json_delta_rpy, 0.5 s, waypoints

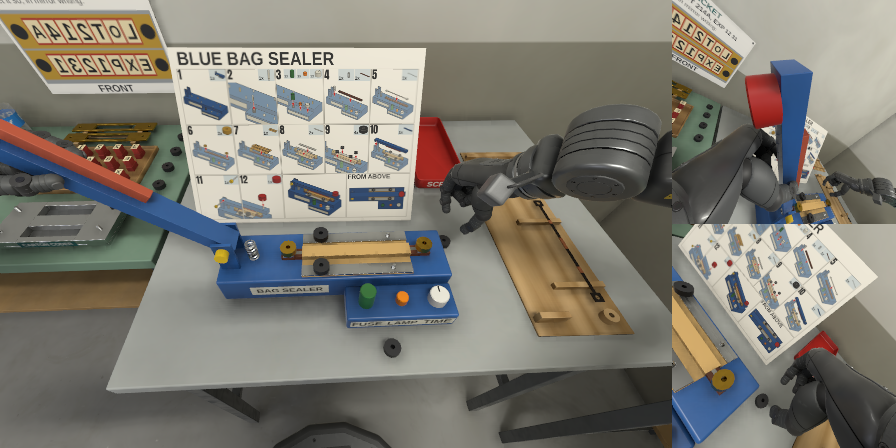R 471 -234 82, 0 -1 -100, 95 32 0, 19, tips 14 22 124, 15 71 125, 6 43 74, -10 40 65, -21 39 59. L 432 269 243, -3 -98 -17, -100 3 0, 16, tips 15 -24 124, 15 -65 126, 6 -45 62, -10 -43 55, -22 -41 51. Base. Head -4 40. Camera 166 -6 446, 64 -5 -77, -7 -100 1

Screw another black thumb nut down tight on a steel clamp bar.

{"right": {"position": {"x": 0.7, "y": -1.5, "z": -37.7}, "rotation": {"roll": 0.4, "pitch": 0.0, "yaw": 9.3}, "grip": 0.21, "thumb": {"thumb_x": -0.2, "thumb_y": -0.1, "thumb_z": 0.0}, "index": {"index_x": -0.2, "index_y": -0.1, "index_z": 0.0}, "middle": {"middle_x": -0.1, "middle_y": 0.1, "middle_z": 0.2}, "ring": {"ring_x": -0.1, "ring_y": 0.0, "ring_z": 0.1}, "little": {"little_x": 0.4, "little_y": 0.0, "little_z": -0.6}}, "left": {"position": {"x": 0.2, "y": 0.3, "z": 0.4}, "rotation": {"roll": -0.1, "pitch": 0.0, "yaw": 0.0}, "grip": 0.01, "thumb": {"thumb_x": 3.0, "thumb_y": -14.9, "thumb_z": -3.1}, "index": {"index_x": 1.3, "index_y": 14.6, "index_z": -4.0}, "middle": {"middle_x": 0.0, "middle_y": -0.1, "middle_z": 0.0}, "ring": {"ring_x": -0.1, "ring_y": -0.2, "ring_z": -0.3}, "little": {"little_x": 0.4, "little_y": 0.0, "little_z": 0.0}}, "base": {"forward": 0.1, "left": -0.1, "turn_left": 0.0}}
